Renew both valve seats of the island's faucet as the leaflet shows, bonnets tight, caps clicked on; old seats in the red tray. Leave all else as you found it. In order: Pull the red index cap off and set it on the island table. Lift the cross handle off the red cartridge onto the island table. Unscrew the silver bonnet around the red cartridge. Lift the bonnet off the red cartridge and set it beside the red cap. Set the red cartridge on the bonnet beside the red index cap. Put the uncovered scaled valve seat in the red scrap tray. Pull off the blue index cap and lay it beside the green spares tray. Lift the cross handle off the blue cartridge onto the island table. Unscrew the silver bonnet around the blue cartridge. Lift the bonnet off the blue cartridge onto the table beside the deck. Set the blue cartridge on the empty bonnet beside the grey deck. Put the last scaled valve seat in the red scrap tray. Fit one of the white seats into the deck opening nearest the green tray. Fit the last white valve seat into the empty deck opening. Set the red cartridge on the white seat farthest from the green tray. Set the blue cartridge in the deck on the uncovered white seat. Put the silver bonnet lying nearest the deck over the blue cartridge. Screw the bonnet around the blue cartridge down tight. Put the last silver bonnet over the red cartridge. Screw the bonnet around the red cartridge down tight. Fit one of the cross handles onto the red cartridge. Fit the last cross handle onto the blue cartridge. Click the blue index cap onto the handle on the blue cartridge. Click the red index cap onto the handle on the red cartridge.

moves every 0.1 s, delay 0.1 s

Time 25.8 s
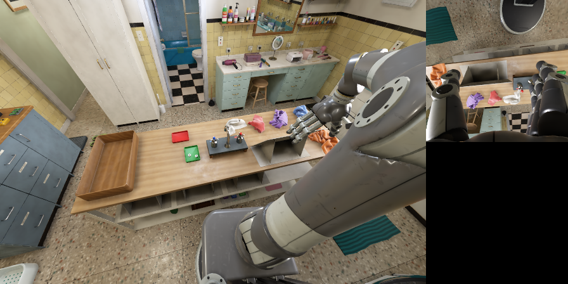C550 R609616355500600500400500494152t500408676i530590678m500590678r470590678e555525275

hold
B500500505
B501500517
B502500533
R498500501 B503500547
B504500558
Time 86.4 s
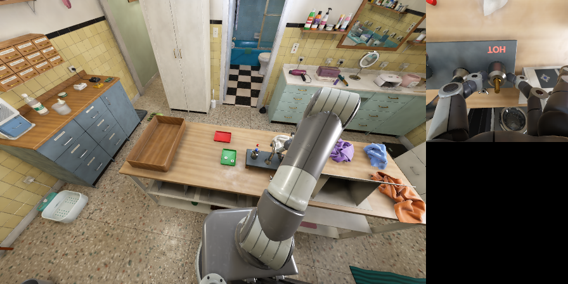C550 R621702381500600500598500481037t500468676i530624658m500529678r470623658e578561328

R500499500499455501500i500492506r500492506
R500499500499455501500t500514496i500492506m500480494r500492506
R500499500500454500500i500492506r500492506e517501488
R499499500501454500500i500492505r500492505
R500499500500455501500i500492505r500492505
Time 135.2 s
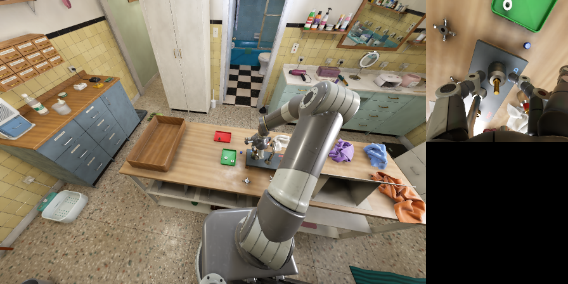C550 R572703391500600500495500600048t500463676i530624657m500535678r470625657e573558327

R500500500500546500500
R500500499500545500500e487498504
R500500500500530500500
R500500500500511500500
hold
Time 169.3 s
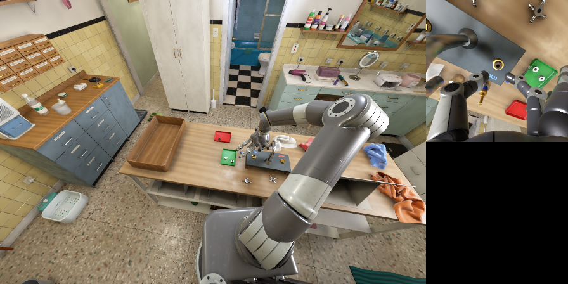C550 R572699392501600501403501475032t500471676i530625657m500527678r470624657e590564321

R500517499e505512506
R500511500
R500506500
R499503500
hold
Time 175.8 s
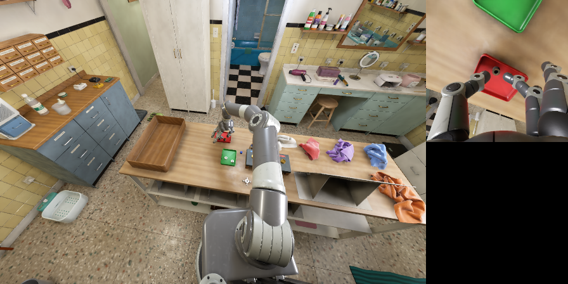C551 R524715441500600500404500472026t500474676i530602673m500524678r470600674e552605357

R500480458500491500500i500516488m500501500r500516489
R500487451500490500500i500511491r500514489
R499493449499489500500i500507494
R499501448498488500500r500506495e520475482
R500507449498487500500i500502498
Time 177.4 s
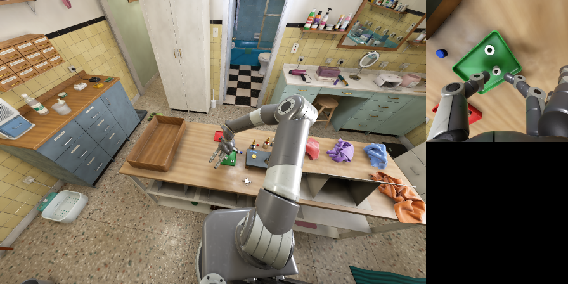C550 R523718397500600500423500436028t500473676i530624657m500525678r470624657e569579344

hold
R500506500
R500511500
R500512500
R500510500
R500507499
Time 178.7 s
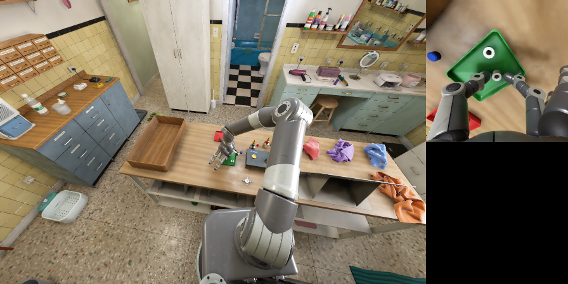C550 R524724397500600500423500436025t500475676i530624657m500523678r470624657e568583347

R501500500t500505500m500495500
R501500500500499500500t500505500m500495500
Rt500501500m500497499
Rt500504498i500497503m500491496r500496503
Rt500507497i500493506m500486494r500493506
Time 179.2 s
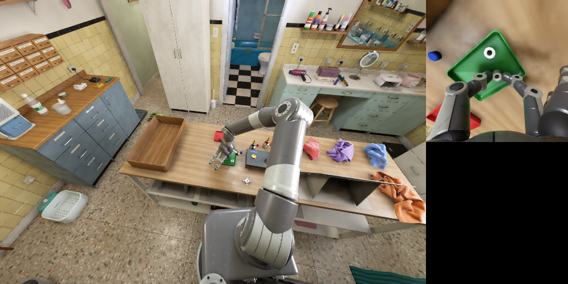C550 R524724397500600500423500436018t500479676i530624657m500519679r470624657e568583346

R500499500t500509496i500493506m500486494r500493506
R500496500t500510497i500492506m500486495r500492506
R500488500i500492506r500492506
R501479499500501500500t500509497i500492506r500492506
R505469499500504500500i500492505r500492505e508481487
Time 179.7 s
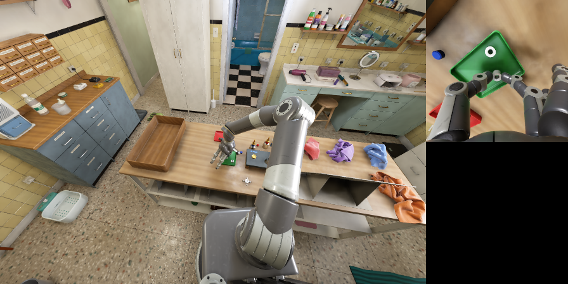C551 R524721397500600500423500436015t500480676i530613666m500518678r470613666e568581345

R511461499500508500500i500492505r500492505
R522460497499511500500i500492505r500492505
R530463496499514500500i500492505r500492505
R537470496499517500500i500492504r500494503
R541476495500519500500
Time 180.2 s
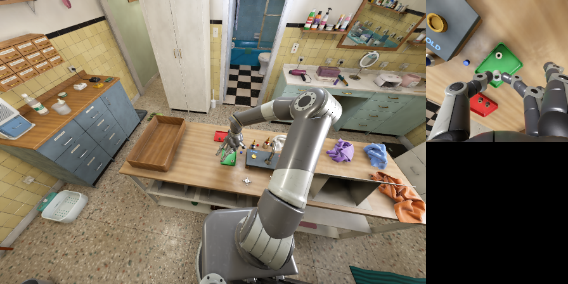C550 R535700396500600500412500452015t500480676i530602673m500518678r470601674e574567335

R545482494500520500500
R547487494499519500500i500497501r500497501e520491479
R547494495499519500500
R546502495500519500500r500496501
R539510495500516500500
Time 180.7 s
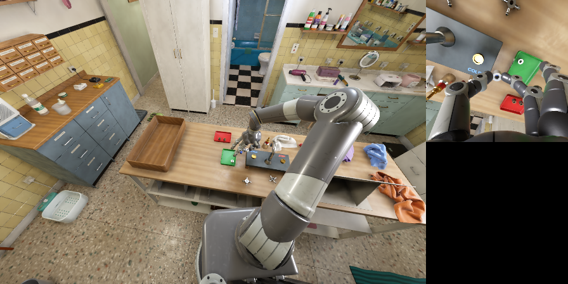C550 R560693392500600500401500488015t500480676i530595676m500518678r470596676e584560322

R530515496500513500500
R519517498500510500500
R508516500500507499500
R502511500500504499500
R500506500
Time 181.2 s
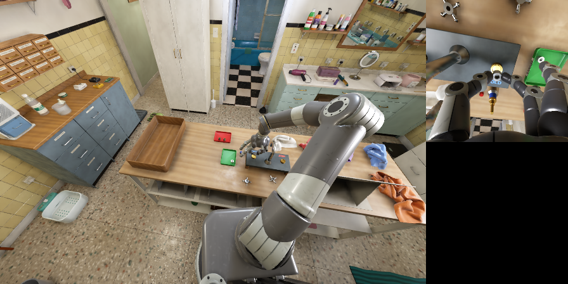C550 R572702391500600500400500509015t500480676i530595676m500518678r470594676e588563322

hold
hold
R499500500
hold
hold
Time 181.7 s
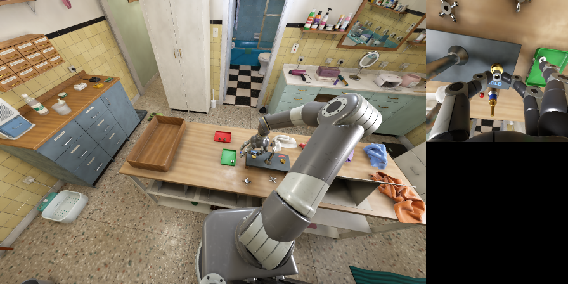C550 R572703391500600500400500509015t500480676i530595676m500518678r470594676e589564322

hold
R500505499
R500509499
R500510499
R500508500
R500505500
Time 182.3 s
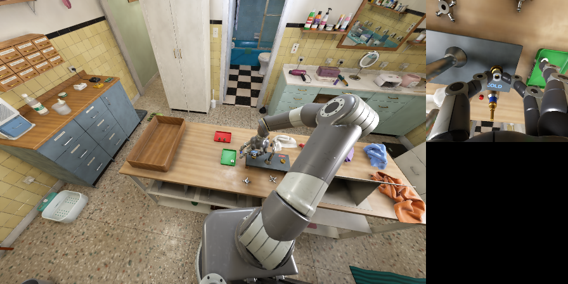C550 R572706391500600500400500509015t500480676i530595676m500518678r470594676e589566324

R500502500
hold
R500501499
hold
hold
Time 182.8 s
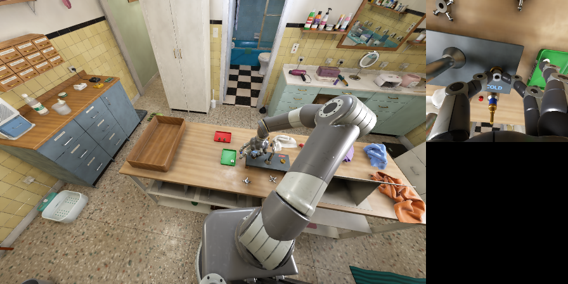C550 R572707391500600500400500509015t500480676i530595676m500518678r470594676e589567324

Rt500507497m500489496
Rt500502499m500496499
Rt500499500m500501500
R500500500t500498500m500502500
Rt500497500m500503500
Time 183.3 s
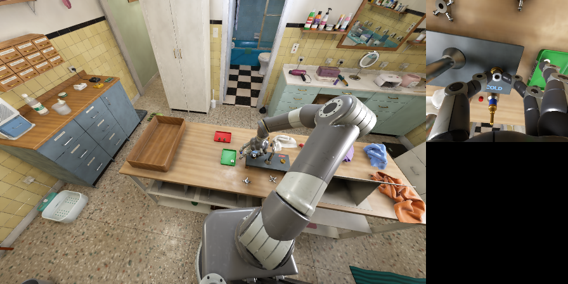C550 R572707390500600500400500509018t500479676i530595676m500520678r470594676e589567324

R500498500500499500500t500496500m500504500
R500491500t500495500i500514493m500504500r500514493
R499482500i500520489r500517491
R492478500500502500500t500498500i500522486r500521488
R482480500500504500500i500515489r500515490e492488495
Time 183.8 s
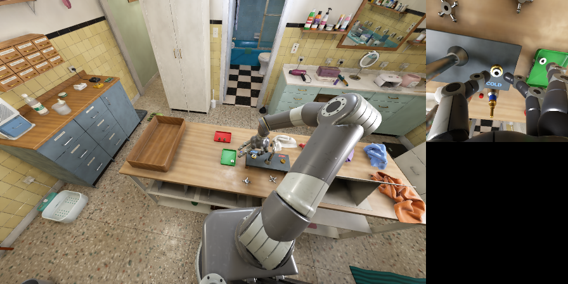C550 R571702391500600500400500509028t500473676i530610668m500524678r470607670e588564323

R468487500499505500500i500511491r500512491
R458496499499506500500r500509493
R453505499500506500500i500504497
R454513499500507500500i500502498
R458521499500508500500
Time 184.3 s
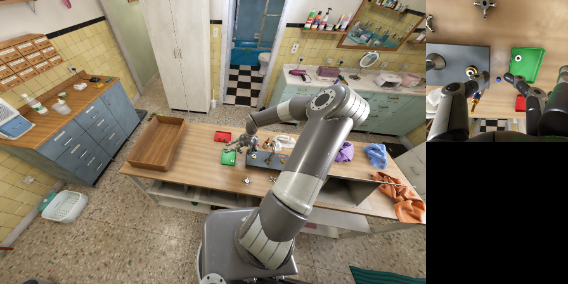C550 R551699390500600500402500520028t500473676i530625657m500525678r470624657e579559325

R464527499500507500500
R473529499500506501500i500505496e487518521
R482528500501506501500i500505496e492518517
R492524500501505500500
R496518499500503500500
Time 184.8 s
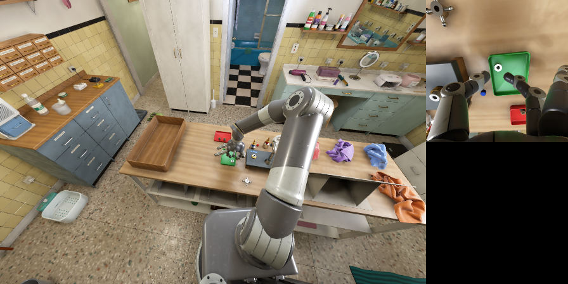C550 R535714390500600500406500533028t500473676i530624658m500525678r470624657e569567337

R499511499
R500506500
hold
R500501500
hold
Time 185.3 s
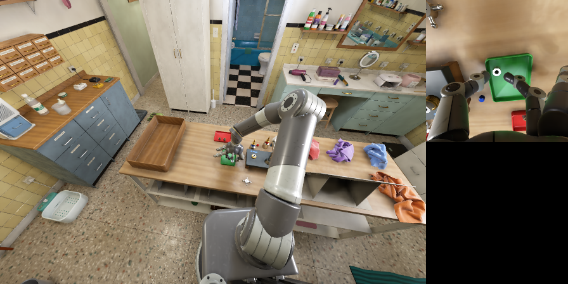C550 R535718390500600499406500535028t500473676i530625657m500525678r470624657e568571340

hold
hold
R496501502
R492502503
R493505502
R496507501
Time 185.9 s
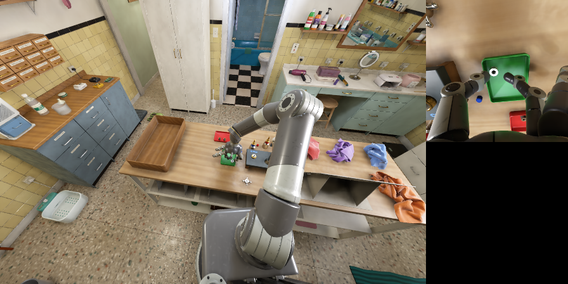C550 R533719391500600499406500535028t500473676i530625657m500525678r470624657e567572341

R499506501
R499503501
R495501501
R492501502
R490500504
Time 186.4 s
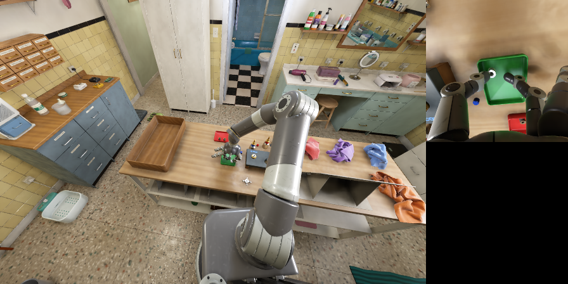C550 R531722391500600499406500535028t500473676i530625657m500525678r470624657e565574343

R490500504
R490500504
R490500503
R493497502
R499493500
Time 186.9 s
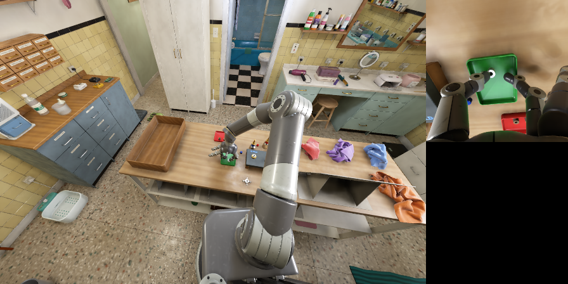C550 R525721393500600499406501534028t500473676i530625657m500525678r470624657e562575345

R508492498
R513494495
R509497496
R503499499
hold
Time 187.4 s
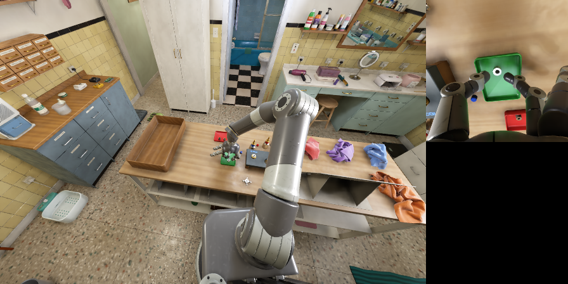C550 R529718392500600500406500535028t500473676i530625657m500525678r470624657e564572342

hold
hold
R500506500
R499512500
R499512500
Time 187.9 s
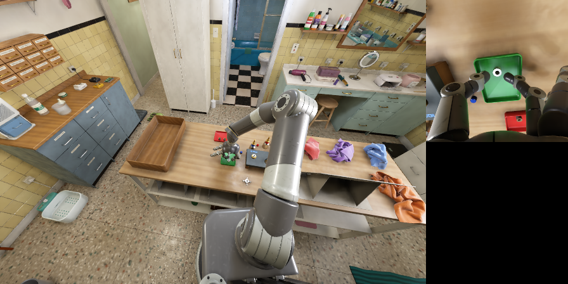C550 R529720392500600499406500535028t500473676i530625657m500525678r470624657e564572343

R500509500
R500506499
R499504500
hold
R500501500
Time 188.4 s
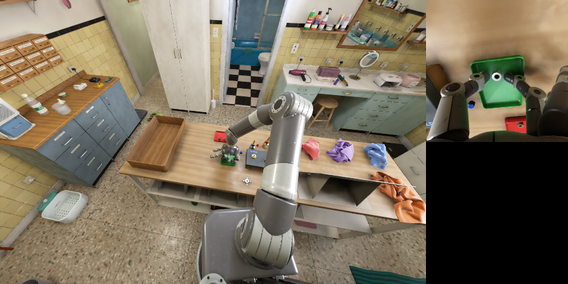C550 R529724392500600499406500535028t500473676i530625657m500525678r470624657e563576345

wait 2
Rt500505500m500495500
hold
R500500499m500495500
Rt500504500m500495500
Rt500504500m500495500
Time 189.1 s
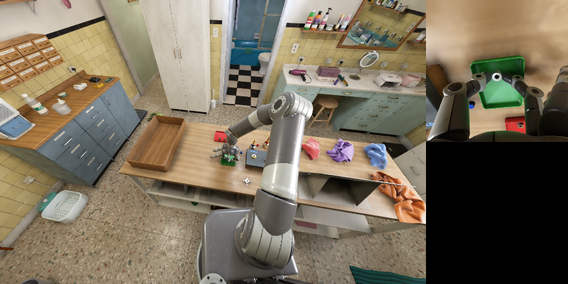C550 R529724392500600500406500535020t500477676i530625657m500520678r470624657e563576345

Rt500501500m500497499
Rt500504498i500498502m500492497r500498502
Rt500508497i500493506m500487495r500494505
R500499500t500509496i500492507m500486494r500491507
R500496500t500510497i500492507m500485495r500492507
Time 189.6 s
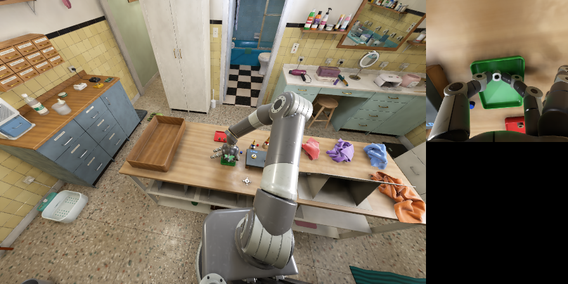C550 R529724392500600499406500535016t500479675i530621660m500518678r470621661e563576345

R500487500i500492506r500492506
R501478500501501500500t500509497i500492506m500486495r500492506e506486490
R502466500500505500500i500493505r500492505
R506457499500509500500i500494504m500485494r500493505
R510453499500514500500i500497502r500494504
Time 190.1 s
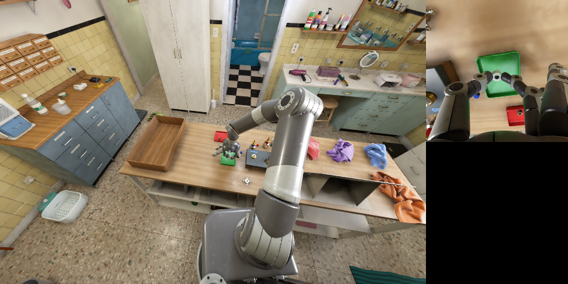C551 R529712392500600500408500539016t500479675i530610669m500518678r470608670e565569340

R516453498499518500500i500498501r500495503
R521455498499521501500i500498501r500500499
R526457498499523501500i500497501r500501499
R531460496499525500500i500496502r500498501
R535464496499526500500i500495502r500494503
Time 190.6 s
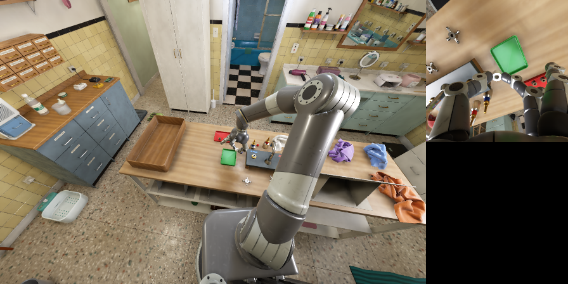C550 R541687391500600501429500571016t500479675i530605672m500518678r470605672e567552325

R539468496499525500500i500494503r500495502e508484475
R542472496499523500500
R544476495500521500500i500494502r500496501
R545479495500520500500r500495502
R547483495499516500500
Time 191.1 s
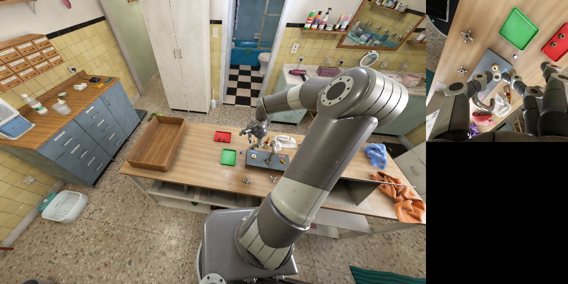C550 R563671388500600501468499595016t500479675i530596675m500518678r470597675e570542310

R549487495499512500500
R550492495500507500500
R550496495500503500500e518505492
R550500495e520508495
R550506494e520510498
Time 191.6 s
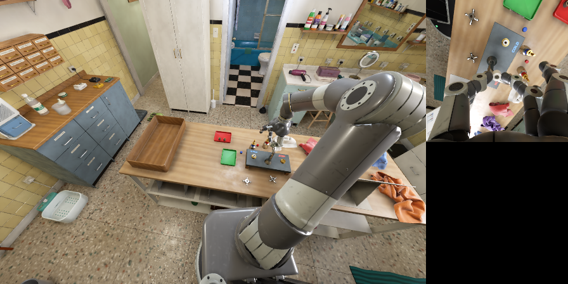C550 R591666385499600500483500599016t500479675i530595676m500518678r470594676e577542304

R549512495e521513500
R546518495e523516502
R540526495500500499500e523519505
R534534496
R524540498
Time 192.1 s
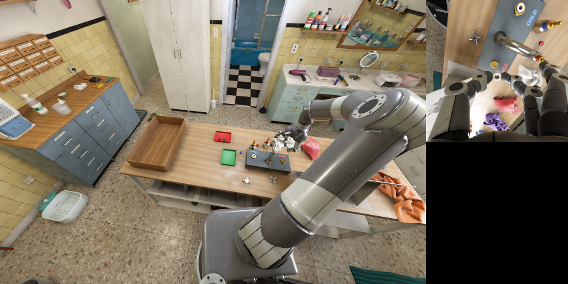C550 R616676382499600499483500599016t500479675i530595676m500518678r470594676e589550304

R514542499
R505539499
R500534500
R499528500
R499521500
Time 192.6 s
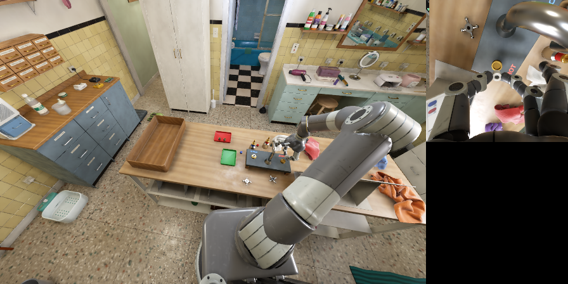C550 R621697381500600499483500599016t500479675i530595676m500518678r470594676e598562311

R500513500
R500507500
hold
R499501500
hold
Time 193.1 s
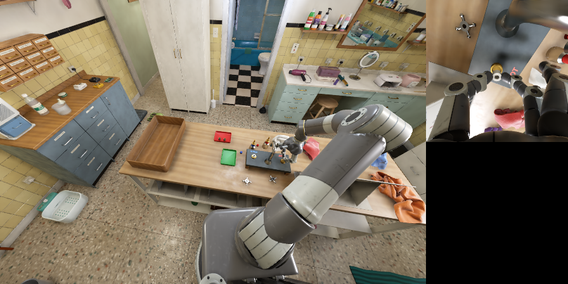C550 R621703381500600500483500599016t500479675i530595676m500518678r470594676e599566313

hold
hold
R498504499
R497509499
R498510499
R500507500
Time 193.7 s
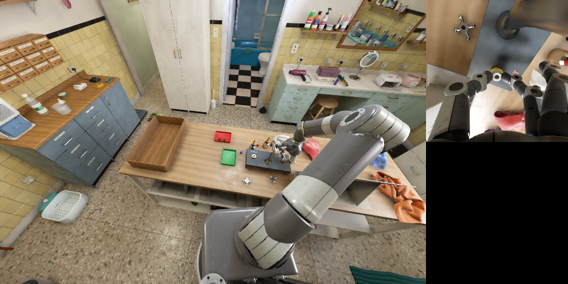C550 R621705381500600500483500599016t500479675i530595676m500518678r470594676e599567314

R500505500
R500503500
hold
hold
Rt500504499m500493498
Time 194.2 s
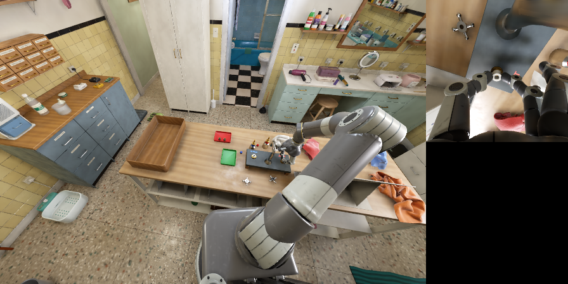C550 R621707381500600500483500599016t500479675i530595676m500518678r470594676e600568314

Rt500501500m500499500
Rt500499500m500501500
Rt500497500m500503500
Rt500496500m500504500
R500499500t500492500i500509496m500509500r500509496
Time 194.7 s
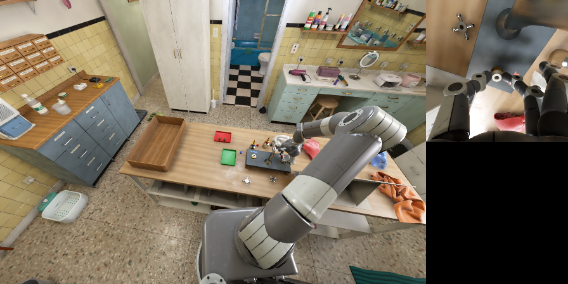C550 R621707381500600500483500599020t500477676i530595676m500520678r470594676e600568314

R500490500i500519490r500519490
R500480500i500518490r500520489e498490491
R500471501t500497500i500516490r500516489
R498466504i500513491r500512491
R495465515i500510492r500509492
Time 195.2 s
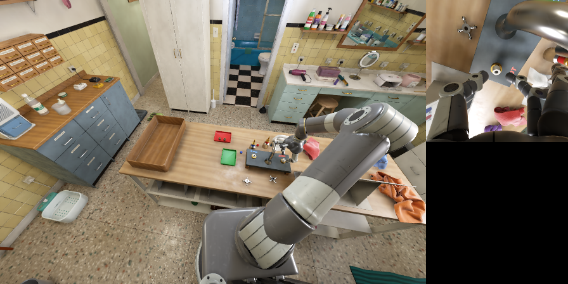C550 R621697382500600500483500599036t500469676i530616664m500529678r470616664e598564311

R491467527
R487474537i500503497r500502498
R485481542i500505496r500503497
R484489545r500503497
R484495546r500505496
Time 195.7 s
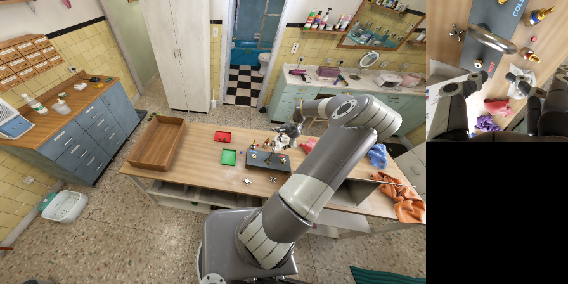C550 R614682400500600500483500599037t500469676i530623659m500529678r470620661e592561316

R484502546i500501499e492526530
R484507544r500505496e492529530
R486513538r500504496e491529527
R490518529r500502498
R494519517
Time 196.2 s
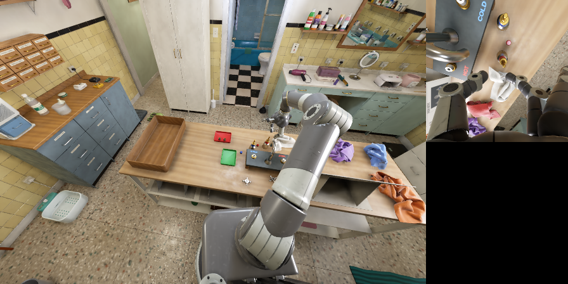C551 R606686423500600499483501599037t500469676i530625657m500529678r470624658e587576333

R498517508
R500511502
R500506500
R500502500
R500501500
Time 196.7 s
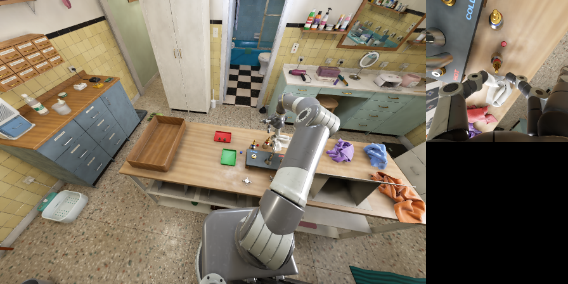C550 R605693426500600500483500599037t500469676i530625657m500529678r470624657e585584338

hold
hold
R500510500
R500520500
R499528500
R500529500
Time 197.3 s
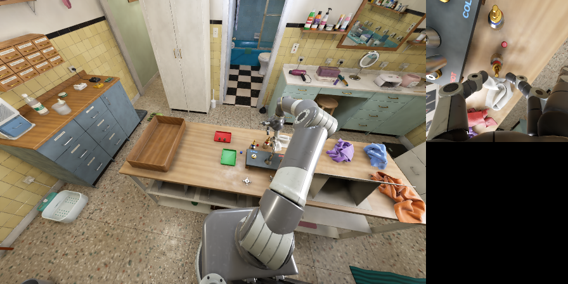C550 R605699426500600500483500599037t500469676i530625657m500529678r470624657e586586339

R500526499
R500520500
R500513500
R500507500
R500503499
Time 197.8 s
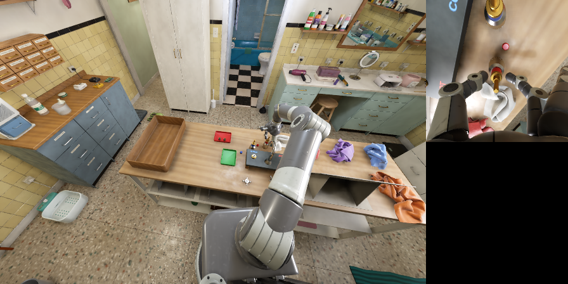C551 R605710426500600500483500599037t500469676i530625657m500529678r470624657e586594341

hold
R500500500
hold
Rt500504500m500495500
Rt500505500m500494500
Rt500505500
Rt500505500m500494500
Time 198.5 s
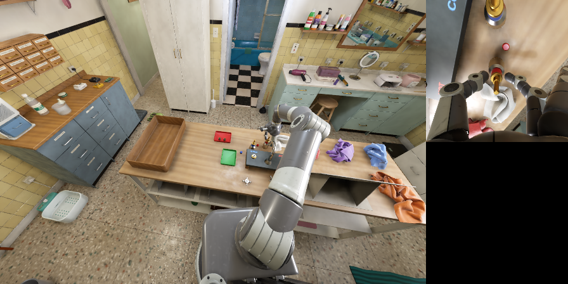C550 R605711426500600500483500599031t500471676i530625657m500526678r470624657e586594341

R500500499t500505500m500494500
Rt500505500m500494500
Rt500501500m500498499
Rt500506498i500497503m500490496r500497502
R500500500500499500500t500511496i500493506m500481492r500493506
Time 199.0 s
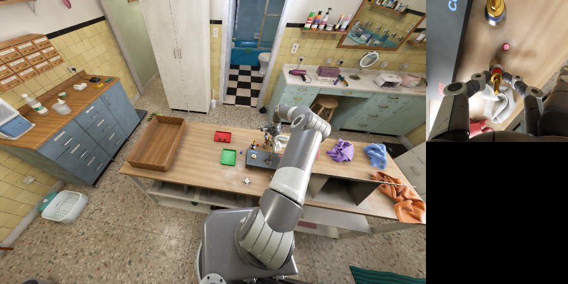C550 R605710426500600500483500599022t500476676i530625657m500521679r470624657e587594341

R500499500t500515494i500493506m500476490r500493506
R500495500i500492506r500492506
R500487500t500515494i500492506m500476490r500492506
R500477498i500492506r500492506
R504467490i500492505r500492505e505474486
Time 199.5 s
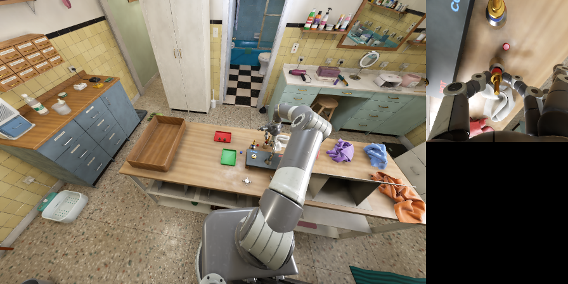C551 R605708426500600500482500598019t500477675i530615665m500519678r470614665e586592341

R508461480i500492505r500492505
R511464469i500492505r500492505
R514471461i500492505r500492505
R516479455
R517486453499501501500
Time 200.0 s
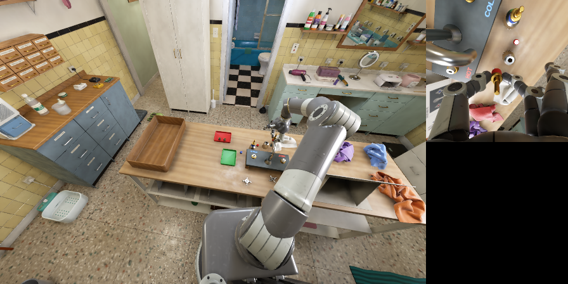C550 R610690413501600501482499598019t500477675i530603673m500519678r470603673e590573328

R518494452
R518501453e511482470
R515510458e511490476
R512516466e510497484
R507519480
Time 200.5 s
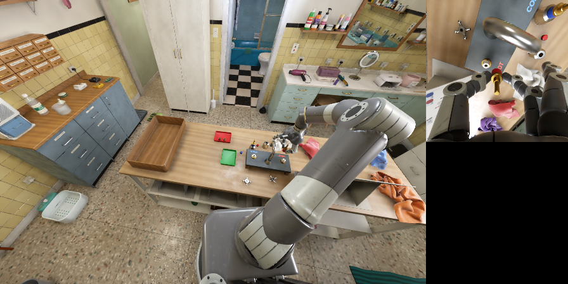C550 R619688388500600501483499599019t500477675i530600675m500519678r470599675e595560312

R504517491
R501513496
R500507499
hold
R500500501
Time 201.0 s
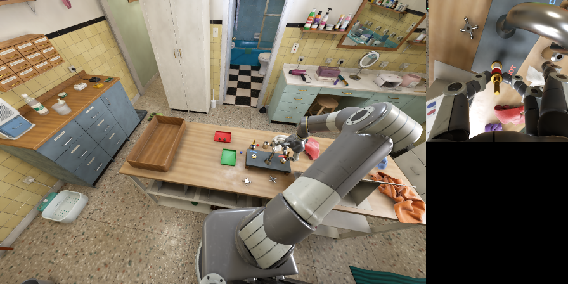C550 R621696381499600500483500599019t500477675i530600675m500519678r470599675e598563310

R500500500
hold
hold
hold
R499507500
R499514500
